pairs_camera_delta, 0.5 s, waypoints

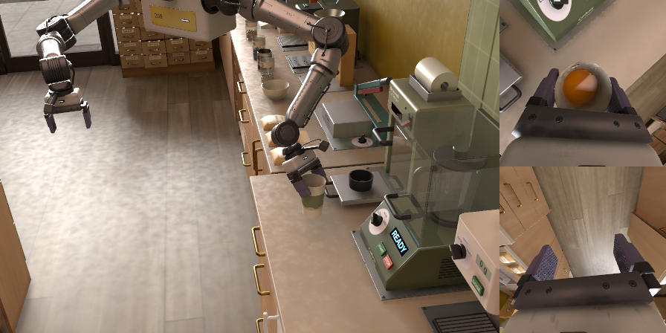R -535 -124 1688, 10 88 47, -99 14 -5, 94. L 186 58 1645, 48 87 4, -68 40 -61, 72. Base. Camera 1084, -4 -85 -52

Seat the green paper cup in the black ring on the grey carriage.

R: position x=+0 y=+0 z=+0 | L: position x=+121 y=-79 z=+117 rotation rx=-0.8 ry=-16.3 rz=-9.9 grip=-1 | base forward=+0 left=+0 turn_left=+0.0
